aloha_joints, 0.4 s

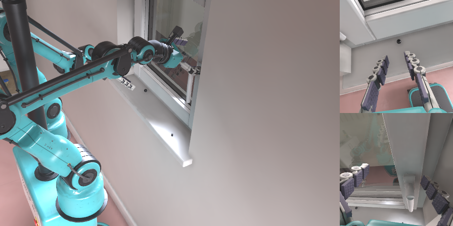R joints -9 -33 84 0 21 -158, 498 -104 364, 92 15 -36, 1 -93 -36, 116. L joints 25 -14 135 29 54 142, 434 259 54, 70 -10 -71, -8 -99 6, 40. Torso joints 207. Camera -193 -942 947, 46 64 -61, 84 -54 7
[0.443, -0.237, 2.357, 0.507, 0.941, 2.471, 0.34, -0.156, -0.569, 1.463, 0.002, 0.364, -2.752, 1.00, 0.207]

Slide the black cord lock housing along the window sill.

[0.243, -0.230, 2.424, 0.313, 0.689, 2.745, 0.34, -0.159, -0.570, 1.461, -0.004, 0.363, -2.746, 1.00, 0.207]
